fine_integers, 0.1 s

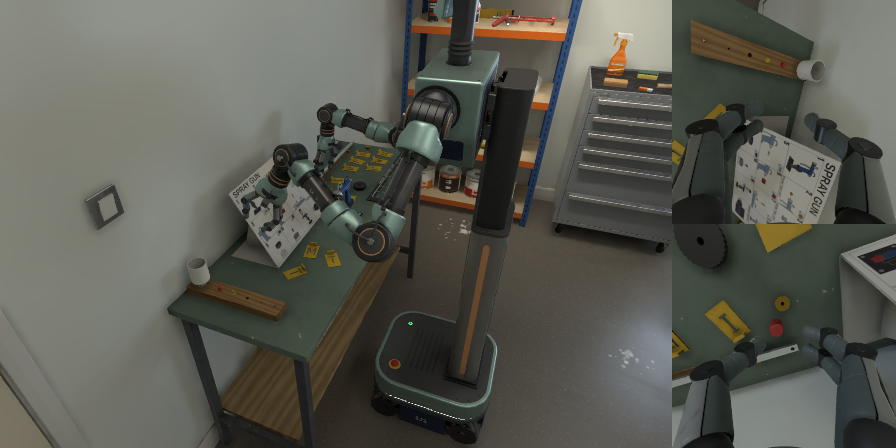R 590 -245 107, 5 8 -100, 24 97 9, 40, tips 0 -29 146, 12 28 147, -12 28 147. L 512 391 263, 48 17 -86, 85 15 50, 45, tips 0 32 145, 12 -31 146, -12 -31 146. Base. Camera -146 1271 979, 34 -75 -57, -92 -40 -3
58987,-24530,10717,3767,30713,1349,3988,0,-2914,14567,1151,2791,14712,-1152,2777,14671,51179,39078,26299,17770,21588,6511,4529,0,3169,14486,1151,-3070,14633,-1152,-3071,14613,0,0,0

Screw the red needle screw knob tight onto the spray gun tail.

60363,-25652,9602,2181,31299,66,3996,0,-2923,14564,1151,2800,14706,-1151,2815,14729,51151,39086,26300,17770,21587,6505,4536,0,3128,14483,1151,-3113,14634,-1152,-3042,14601,-3,1,0
